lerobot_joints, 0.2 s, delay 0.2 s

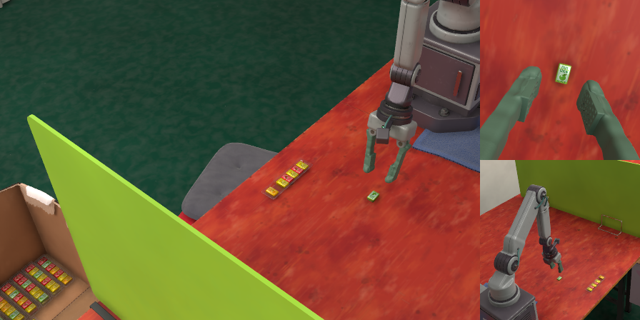R joints -8 47 134 -1 -18 8, 366 54 84, 29 5 -96, 3 -100 -4, 35. Camera 1231 516 1041, -51 -51 -69, -67 74 -5
{"j1.pos": -8.2, "j2.pos": 47.2, "j3.pos": 134.1, "j4.pos": -1.2, "j5.pos": -18.3, "j6.pos": 8.1, "grip.pos": 35}

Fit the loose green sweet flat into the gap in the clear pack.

{"j1.pos": -8.3, "j2.pos": 48.8, "j3.pos": 132.8, "j4.pos": 0.0, "j5.pos": -17.6, "j6.pos": 4.9, "grip.pos": 35}
